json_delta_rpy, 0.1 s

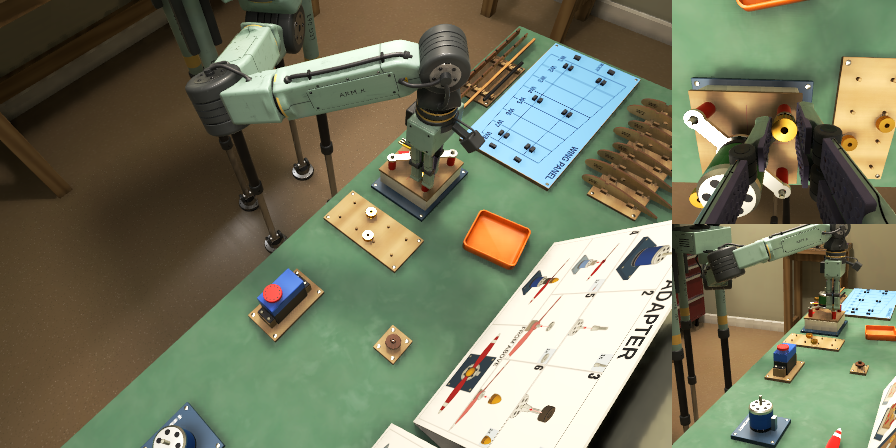R 720 28 967, 0 0 -100, 25 -97 0, 20. Camera 1095 -364 1648, -47 24 -85, 56 83 -8

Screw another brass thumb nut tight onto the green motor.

{"arm": {"position": {"x": 0.0, "y": 0.1, "z": 0.0}, "rotation": {"roll": 0.1, "pitch": 0.0, "yaw": -12.7}, "grip": 0.12}}
